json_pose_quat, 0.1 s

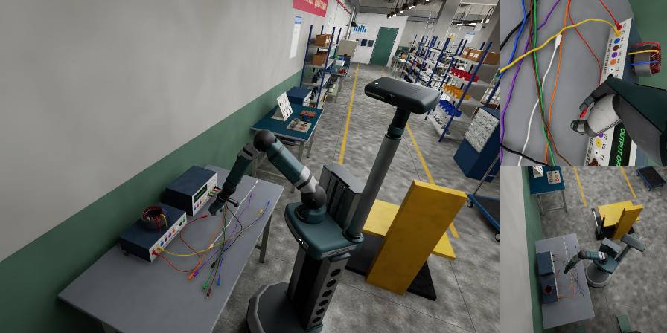R 411 -363 103, -29 -46 -84, 92 11 -38, 14, tips 15 26 124, 15 67 125, 7 44 74. Base. Camera 698 741 1108, -33 -79 -51, -94 34 8
{"arm": {"position": [0.411, -0.363, 0.103], "rotation": [0.034, 0.602, 0.746, -0.284], "gripper": 0.014, "thumb": [0.015, 0.026, 0.124], "index": [0.015, 0.067, 0.125], "middle": [0.007, 0.044, 0.074]}, "base": [0.000, 0.000, 0.000]}

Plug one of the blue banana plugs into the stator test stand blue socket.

{"arm": {"position": [0.429, -0.293, 0.101], "rotation": [0.029, 0.686, 0.696, -0.212], "middle": [0.006, 0.044, 0.074]}}
